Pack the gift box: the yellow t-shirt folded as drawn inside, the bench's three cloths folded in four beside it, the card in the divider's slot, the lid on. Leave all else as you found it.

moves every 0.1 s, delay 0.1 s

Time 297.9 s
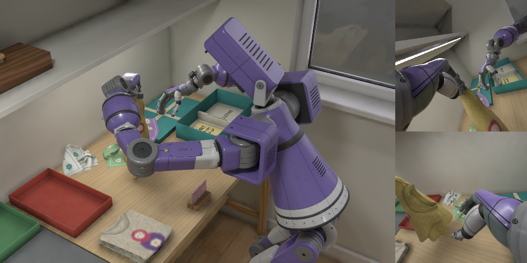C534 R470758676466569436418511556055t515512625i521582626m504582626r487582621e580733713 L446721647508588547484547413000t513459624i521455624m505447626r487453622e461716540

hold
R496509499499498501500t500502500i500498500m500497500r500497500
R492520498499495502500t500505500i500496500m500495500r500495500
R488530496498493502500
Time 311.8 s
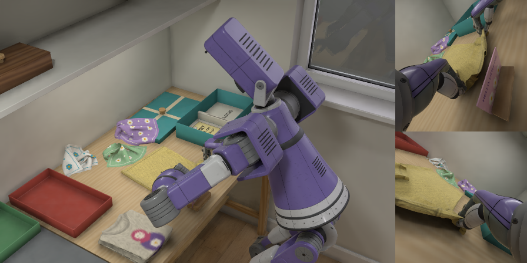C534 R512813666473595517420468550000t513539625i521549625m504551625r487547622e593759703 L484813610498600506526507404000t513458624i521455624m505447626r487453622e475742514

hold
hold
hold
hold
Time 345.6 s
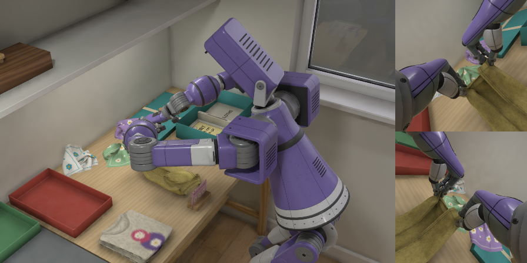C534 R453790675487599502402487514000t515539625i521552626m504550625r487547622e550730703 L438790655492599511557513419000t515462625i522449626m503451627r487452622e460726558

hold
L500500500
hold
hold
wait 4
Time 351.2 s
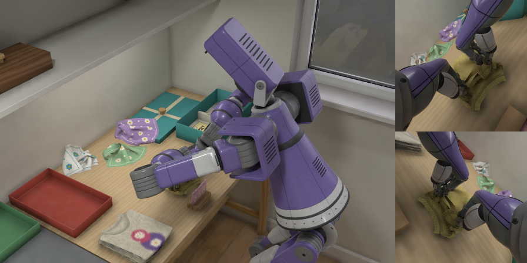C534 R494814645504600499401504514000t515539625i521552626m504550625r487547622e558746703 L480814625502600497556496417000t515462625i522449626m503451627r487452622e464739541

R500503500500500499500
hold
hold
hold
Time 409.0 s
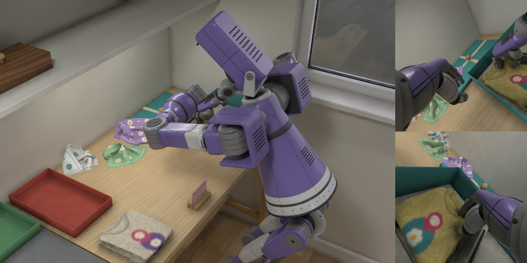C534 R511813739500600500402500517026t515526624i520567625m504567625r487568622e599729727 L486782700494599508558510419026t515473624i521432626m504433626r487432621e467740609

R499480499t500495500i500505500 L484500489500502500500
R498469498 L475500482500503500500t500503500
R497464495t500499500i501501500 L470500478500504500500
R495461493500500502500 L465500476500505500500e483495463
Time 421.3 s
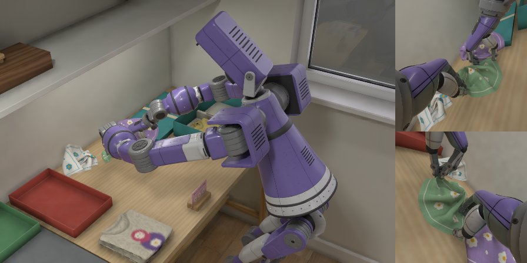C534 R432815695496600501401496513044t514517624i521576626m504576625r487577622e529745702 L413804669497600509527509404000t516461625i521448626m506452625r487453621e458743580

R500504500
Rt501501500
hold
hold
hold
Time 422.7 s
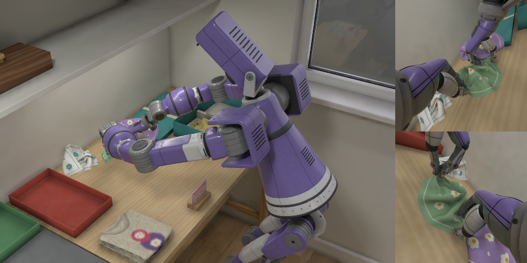C534 R431816695496600501401496512033t514519625i521567626m504568625r487567622e527745701 L413804669497600509527509404000t516461625i521448626m506452625r487453621e458743580

R499505501t501507500i500494500m500495500r500494500
R498505501t501508500i500494500m500495500r500494500
R498505500t500508500i500494500m500495500r500494499
Rt500508499i500494500m500495500r500494499
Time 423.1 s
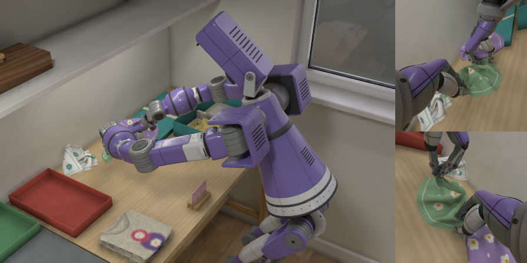C534 R430816695496600501401496512020t515525625i521559626m504561625r487559622e527745700 L413804669497600509527509404000t516461625i521448626m506452625r487453621e458743580

R499505500t500508499i500494500m500495500r500494500
R498505501t501508499i500493499m500495500r500495500
Ri500493499m500495500r500495500
Rt501505500i500494499m500494500r500494500
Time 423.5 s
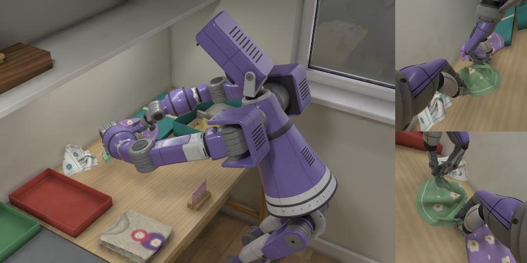C534 R430816695496600501401496512005t514533624i521552626m504555625r487552622e526745699 L413804669497600509527509404000t516461625i521448626m506452625r487453621e458743580

R499505500t501506500m500495500
Rt501506500m500494500
R500505501t501508498i499495498m500498499
Rt503522492i498489495m501494496
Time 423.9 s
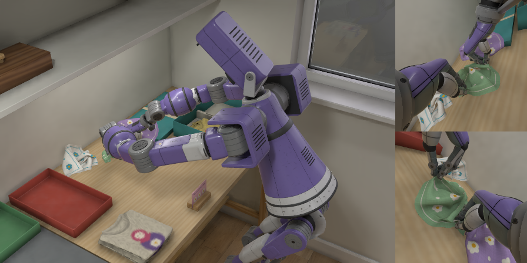C534 R429816695496600501401496512000t514534625i521548625m503549626r487547622e526745699 L413804669497600509527509404000t516461625i521448626m506452625r487453621e458743580

Rt504533486i497483492m501490495
Rt505537483i498481490m501489494
hold
Rm503490495
hold
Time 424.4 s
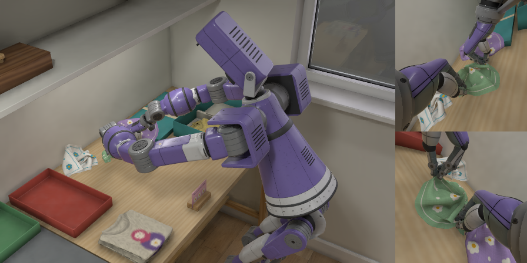C534 R429816695496600501401496512000t513535625i521547625m502548625r487547622e526745699 L413804669497600509527509404000t516461625i521448626m506452625r487453621e458743580

hold
R502502500
R503498500500500500500
R504493499500500501500
R504487498500501502500
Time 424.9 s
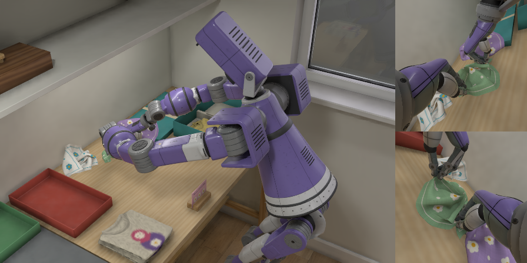C534 R430816695495600501401495512000t512537624i521546624m502549626r487547622e526745700 L413805669497600509527509404000t516461625i521448626m506452625r487453621e458743580

R504484497500501502500i497482491
R504484498500500502500
R504485498500500502500
R504486498
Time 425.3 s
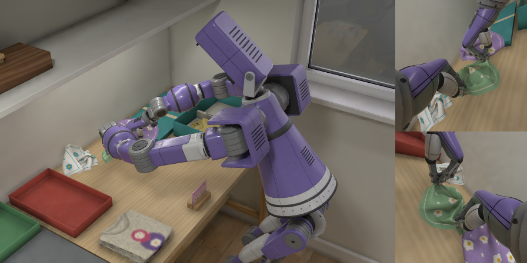C534 R431809694492600501401492513000t511537624i521546624m502549626r487547622e529742704 L413804669497600509527509404000t516461625i521448626m506452625r487453621e458743580

R503489497500501501500
R502492498
R501496499
hold
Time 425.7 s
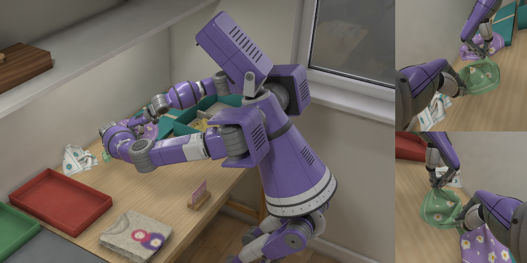C534 R432805693491600501401491514000t511537624i521546624m502549626r487547622e532741707 L413804669497600509527509404000t516461625i521448626m506452625r487453621e458743580

hold
hold
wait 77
R502494501501500501500 L501494499500498500500
R504488501501501502500e506492507 L502488498501496501500
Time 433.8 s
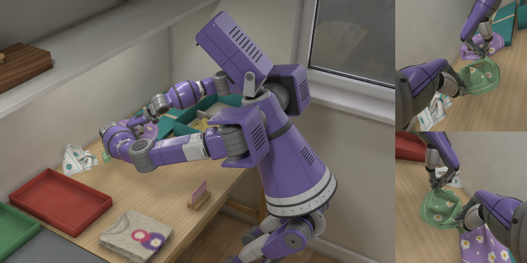C534 R432805693491600501401491514000t511538624i521546624m502549626r487547622e532740707 L413804669497600509527509404000t516461625i521448626m506452625r487453621e458743580

R506480502500502503500 L504481496503495501500
R508477501500503503500 L506478495504494501500
R509474502501503504500 L507475494504492501500
R510473501501503504500 L509474494503492501500
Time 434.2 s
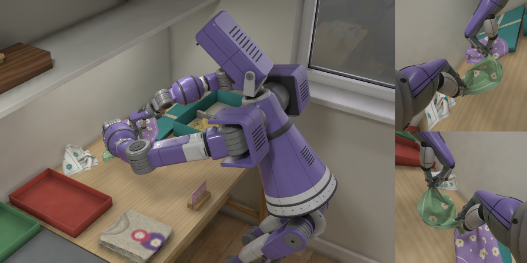C534 R435796694487599503402486517000t511538624i521546624m502549626r487547622e535737711 L415796667495599513535514407000t516461625i521448626m506452625r487453621e456740573

R511473501501503504500 L509473493504492502500e497487478
R511473501501503504500 L509473493504492502500e498488480
R511473501501503504500 L510473493504492502500
R512472501501504504500 L511472494504492502500
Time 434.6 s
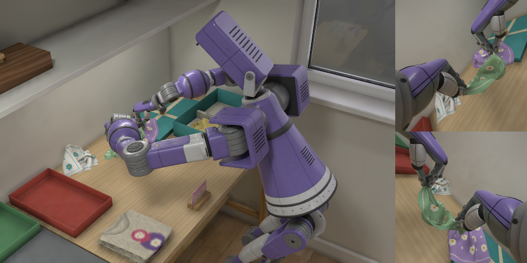C534 R439787695481598505404481521000t511538624i521546624m502549626r487547622e541734716 L418787665491598517544519412000t516461625i521448626m506452625r487453621e455735564

R513473500501504504500e512489509 L512474493504492502500
R513474500501503504500e512489509 L512474492504492502500
R514475499501503504500e512491508 L512474492504492502500
R515475498501503504500e512492507 L513474492504492502500
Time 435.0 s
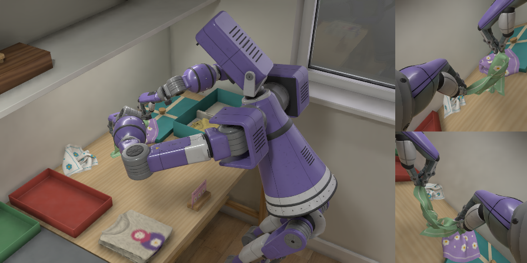C534 R444774695475596508407474526000t511538624i521546624m502549626r487547622e546730720 L423774661485596522554526420000t516461625i521448626m506452625r487453621e455733558

R514474498501503505500e511492506 L513474492504492502500
R515476497502504505500e511493506 L514477491503492503500
R517478495502504505500 L515477491503492503500
R517477494502504505500 L516477491504493504500
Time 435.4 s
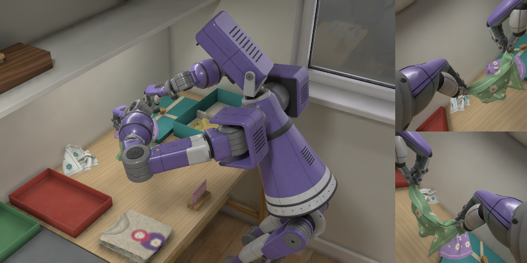C534 R451763694468594511411466530000t511538624i521546624m502549626r487547622e551727723 L428763658478594525562533429000t516461625i521448626m506452625r487453621e456731553

R516479495501504504500 L515479492504493504500
R515481495501503503500 L513482492503494503500
R512486495501502503500 L510486494502495502500
R509490496501502502500 L507490495501496501500
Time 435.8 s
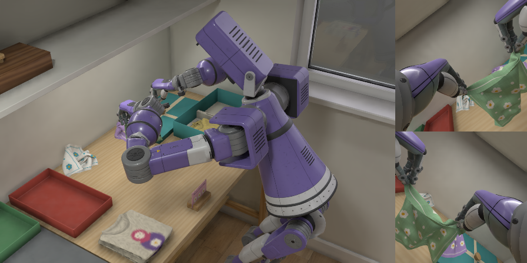C534 R456756692464592514414461533000t511538624i521546624m502549626r487547622e555725724 L433756655472592527566539436000t516461625i521448626m506453625r487453621e456731551

R505496498501501501500 L504495498
hold
hold
hold
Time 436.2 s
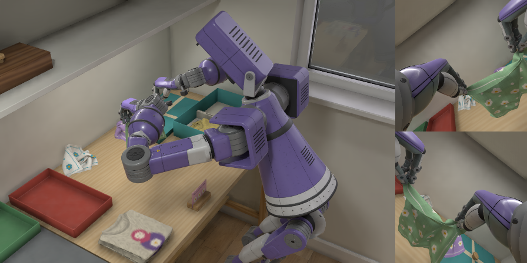C534 R459753691462591516416458534000t511538624i521546624m502549626r487547622e556725725 L435753654470591527568540439000t516461625i521448626m506453625r487453621e456730551

hold
hold
hold
hold
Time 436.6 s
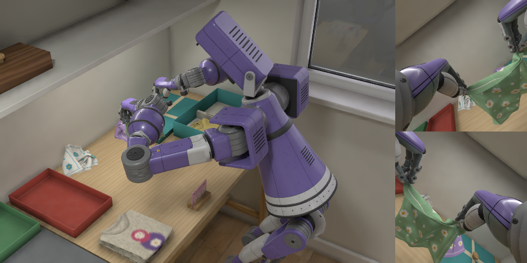C534 R459753691462591516416458534000t511538624i521546624m502549626r487547622e556725725 L435753654470591527568540439000t516461625i521448626m506453625r487453621e456730551

hold
hold
hold
hold
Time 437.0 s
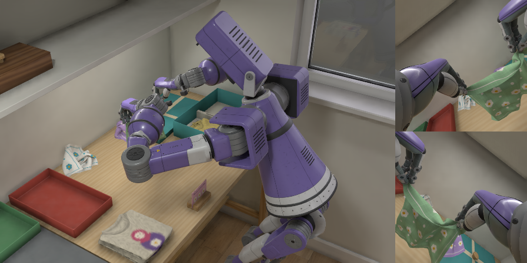C534 R459753691462591516416459534000t511538624i521546624m502549626r487547622e556725725 L435753654470591527568540439000t516461625i521448626m506453625r487453621e456730551

hold
hold
hold
hold
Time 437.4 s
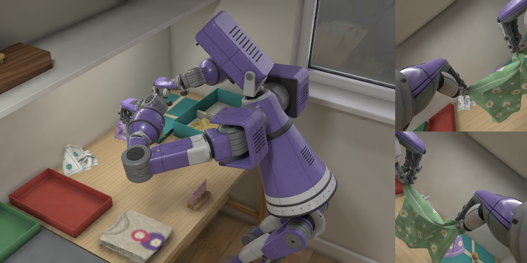C534 R459753691462591516416459534000t511538624i521546624m502549626r487547622e556725725 L435753654470591527568540439000t516461625i521448626m506453625r487453621e456730551

hold
hold
hold
hold
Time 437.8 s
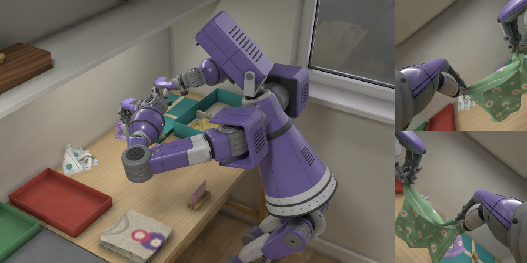C534 R459753691462591516416459534000t511538624i521546624m502549626r487547622e556725725 L435753654470591527568540439000t516461625i521448626m506453625r487453621e456730551

hold
hold
hold
hold
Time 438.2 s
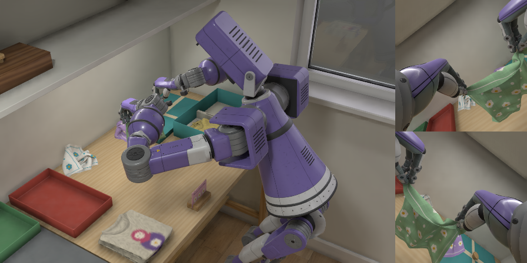C534 R459753691462591516416459534000t511538624i521546624m502549626r487547622e556725725 L435753654470591527568540439000t516461625i521448626m506453625r487453621e456730551

hold
hold
hold
hold
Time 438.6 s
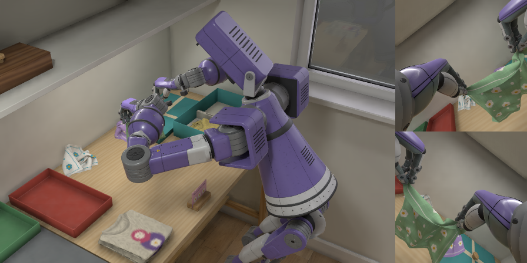C534 R459753691462591516416458534000t511538624i522546624m502549626r487547622e556725725 L435753654470591527568540439000t516461625i521448626m506453625r487453621e456730551

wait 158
R501501493499499499500 L501500492499501499500e502496491
R503503486499499497500 L502501483498501498500e504493482
R506506477498498495500 L503501473497502497500e507491473
R509508472498497493500 L506503467495503495500
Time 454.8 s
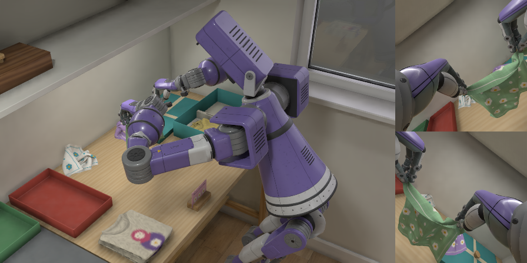C534 R460754687464592514414461533000t511538624i522546624m502549626r487547622e555724724 L436753649472593526568538437000t516461625i521448626m506453625r487453621e457728547

R513508472498496493500e490497496 L510504468495504495500
R516508475497497493500e492496497 L514505471495503494500
R519509480497498493500 L518506477494502494500
R523510482497498492500 L521506481494502494500
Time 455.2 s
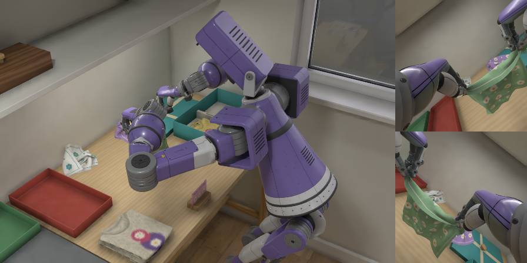C534 R466758676473596510409471531000t511538624i522546624m502549626r487547622e551724723 L441755636480596520567528432000t516461625i521448626m506453625r487453621e461725535

R525509483497499492500 L525508483494501494500
R525510484497500492500 L526510484494500494500
R520508486498500493500 L521509487495500495500
R514505491499500495500 L514506492496500497500
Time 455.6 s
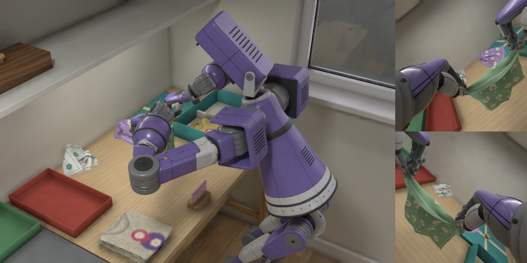C534 R475761670482598506407481531000t511539624i522546624m502549626r487547622e550725722 L450758630487598513568519429000t516461625i521448626m506453625r487453621e464725531

R507503496 L507503496
hold
hold
hold
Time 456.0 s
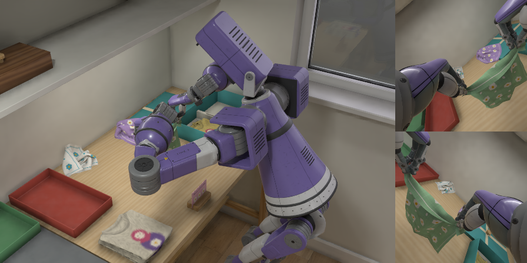C534 R479763668486599505406485531000t511539624i522546624m502549626r487547622e549725722 L454760627490599510569514429000t516461625i521448626m506453625r487453621e464725530

hold
hold
R499506500e500499500 L498506501
R497512501 L497513502
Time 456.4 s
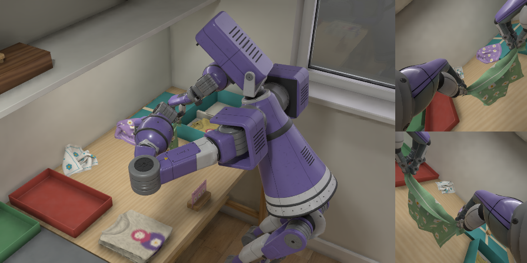C534 R479763668486599505406485531000t511539624i522546624m502549626r487547622e549725722 L454760627490599510569514429000t516461625i521448626m506453625r487453621e464725530

R494518504 L494519504
R491521506 L491522506e499506503
R487521509 L487522509
R484520510 L483521510
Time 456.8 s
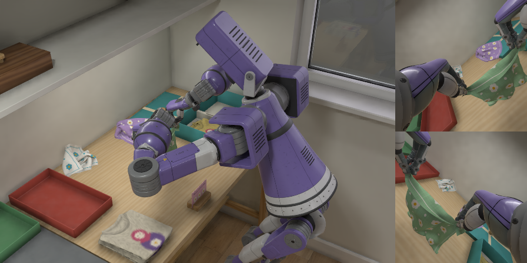C534 R476770669486599505406485531000t511539624i522546624m502549626r487547622e550728722 L451768629490599510569514429000t516461625i521448626m506453625r487453621e464727531

R482519512 L481521512
R481517512 L480519513
R481517512 L480518513
R481517512 L480518512
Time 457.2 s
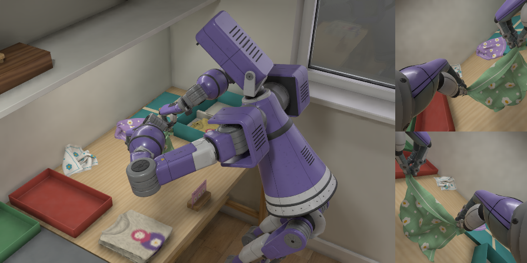C534 R468778674486599505406485531000t511539624i522546624m502549626r487547622e550732721 L443776634490599510569514429000t516461625i521448626m506453625r487453621e462731535

R481516512 L480518512
R481516513e495504497 L480518512
R481517513 L480518513
R480516512 L480518513e495505515
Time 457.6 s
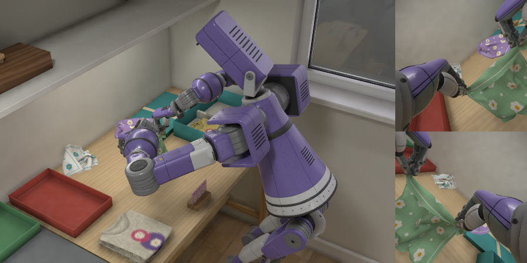C534 R461785679486599505406485531000t511539624i522546624m502549626r487547622e548735720 L435784639490599510569514429000t516461625i521448626m506453625r487453621e460735541

R481517512 L479519513
R481517512 L479518513
R481517513 L480518513
R482516512 L481517512
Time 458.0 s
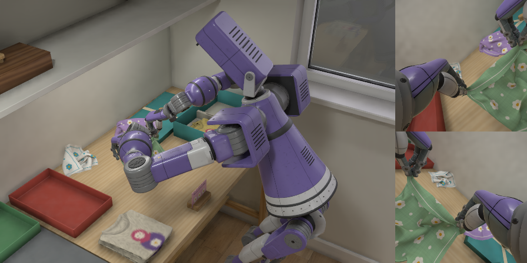C534 R452792684486599505406486531000t511539624i522546624m502549626r487547622e545738717 L426792645490599510569514429000t516461625i521448626m506453625r487453621e459738547

R483515511e491503493 L482517511
R484513510 L484515510
R487510507 L488512508
R492508505 L492509505
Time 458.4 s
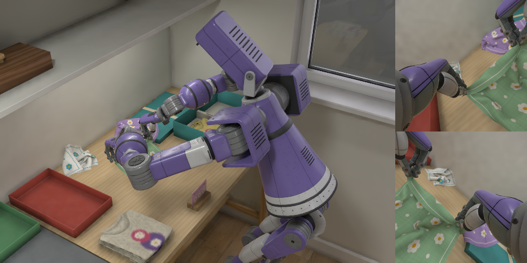C534 R445798689486599505406485531000t511539624i522546624m502549626r487547622e541739715 L419798649490599510569514429000t516461625i521448626m506453625r487453621e458741554

R496504503 L495504503
hold
hold
hold
hold
